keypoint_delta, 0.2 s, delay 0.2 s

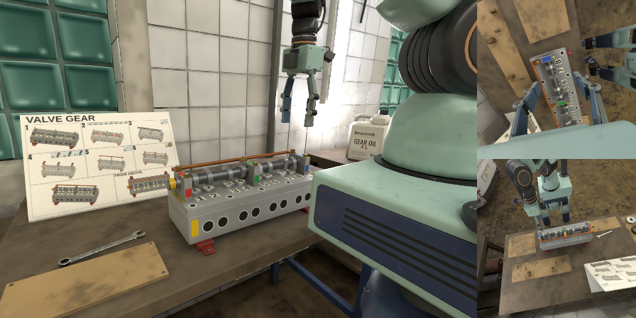R 166 66 686, -1 100 0, 51 0 -86, 80. Base. Camera 1159, 1 27 96, 100 -2 0

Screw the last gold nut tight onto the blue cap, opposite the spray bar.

R471477488463499464533500533
